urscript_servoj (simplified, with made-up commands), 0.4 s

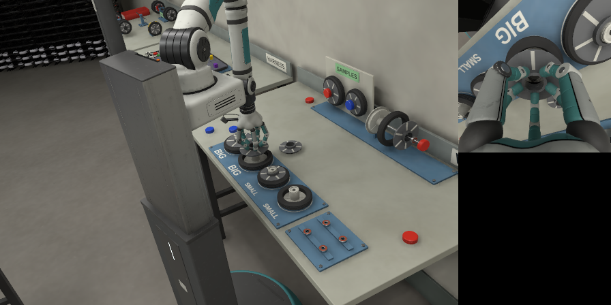R joints -26 58 129 1 -7 36, 341 135 93, 0 0 -100, 98 -19 0, 40, tips 0 -28 146, 26 -8 147, 16 23 146, -17 23 146, -28 -9 146. Torso joints 932. Base. Camera -506 -1010 957, 46 72 -53, 77 -61 -17
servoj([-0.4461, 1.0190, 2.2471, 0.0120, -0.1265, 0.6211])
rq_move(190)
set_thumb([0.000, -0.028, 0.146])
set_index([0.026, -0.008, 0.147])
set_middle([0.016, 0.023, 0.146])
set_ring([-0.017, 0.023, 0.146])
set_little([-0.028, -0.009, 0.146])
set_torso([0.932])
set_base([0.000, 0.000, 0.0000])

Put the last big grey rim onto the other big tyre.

servoj([-0.4516, 1.0476, 2.2265, 0.0136, -0.1343, 0.6252])
rq_move(214)
set_thumb([0.000, -0.017, 0.141])
set_index([0.008, -0.003, 0.138])
set_middle([0.008, 0.008, 0.138])
set_ring([-0.007, 0.010, 0.139])
set_little([-0.011, -0.004, 0.138])
